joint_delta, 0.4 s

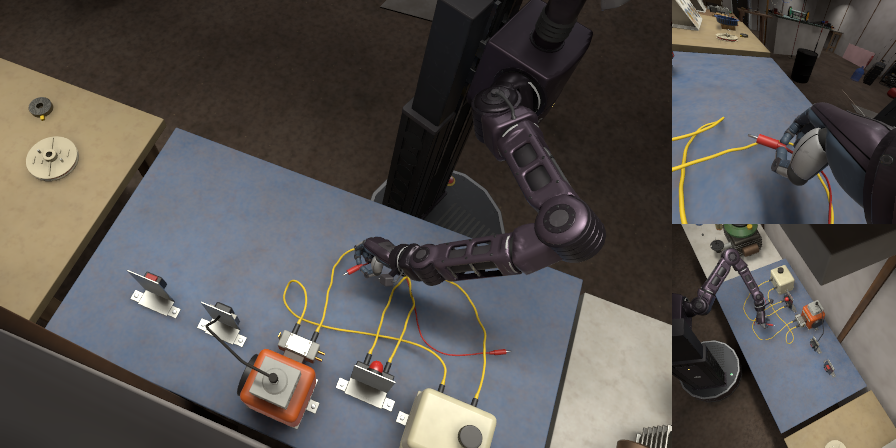R joints 115 31 115 122 14 17 -46, 34 -518 93, -19 -43 -88, -92 39 0, 0, tips 14 29 90, 16 45 92, 6 37 56, -9 35 50, -18 34 45. Torso joints 638. Base. Camera 252 -867 1197, -27 32 -91, 74 67 2

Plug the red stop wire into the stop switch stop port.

R502507498498499497497500t500503499i501497498m500500501r500500500l500500501 B472490500
